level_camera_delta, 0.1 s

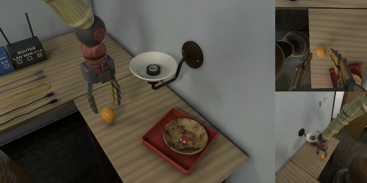R -138 548 531, 0 100 0, 81 0 59, 68. Camera 662, -3 68 73, 100 5 0

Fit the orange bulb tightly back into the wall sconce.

R501509500
